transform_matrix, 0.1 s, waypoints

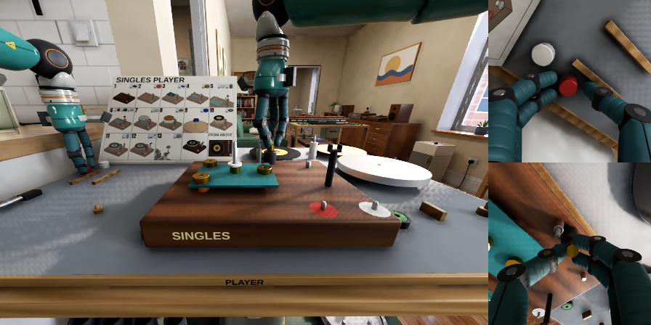R 544 -57 111, 1 -3 -100, 80 -60 3, 4, tips 0 -11 145, 12 11 147, -12 10 146. L 586 410 36, 0 -1 -100, -80 -60 0, 29, tips 0 24 146, 12 -22 147, -12 -22 147. Base. Head 0 19. Camera 192 0 177, 95 0 -32, 0 -100 0
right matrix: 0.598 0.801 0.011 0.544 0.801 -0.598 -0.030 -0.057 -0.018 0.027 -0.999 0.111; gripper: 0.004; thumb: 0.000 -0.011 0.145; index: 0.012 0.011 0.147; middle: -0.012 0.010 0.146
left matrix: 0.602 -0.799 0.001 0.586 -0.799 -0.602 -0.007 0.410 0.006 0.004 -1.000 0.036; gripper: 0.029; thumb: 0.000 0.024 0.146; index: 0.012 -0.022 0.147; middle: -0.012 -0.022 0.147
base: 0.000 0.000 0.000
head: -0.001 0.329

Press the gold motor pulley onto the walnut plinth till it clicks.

right matrix: 0.598 0.802 0.011 0.544 0.802 -0.597 -0.030 -0.057 -0.018 0.027 -0.999 0.100; gripper: 0.000; thumb: 0.000 0.010 0.134; index: 0.012 -0.007 0.138; middle: -0.012 -0.005 0.139
left matrix: 0.594 -0.804 0.003 0.586 -0.804 -0.594 -0.011 0.410 0.011 0.004 -1.000 0.036; index: 0.012 -0.022 0.146; middle: -0.012 -0.023 0.147
base: 0.000 0.000 0.001
head: -0.017 0.329
